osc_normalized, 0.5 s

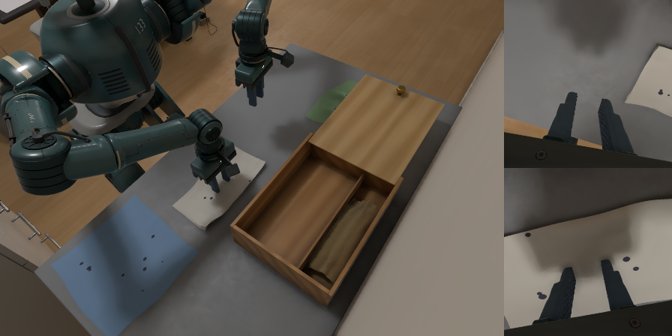R 431 -49 14, 4 0 -100, 2 -100 0, 33. L 387 170 125, -1 1 -100, 15 -99 -1, 28. Base. Camera 833 -355 739, -40 43 -80, 79 62 -6

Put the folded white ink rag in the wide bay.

[0.001, 0.003, 0.000, 0.000, -0.005, 0.001, 0.59, 0.000, 0.000, 0.000, 0.000, 0.000, 0.000, 0.50, 0.000, 0.000, 0.000]
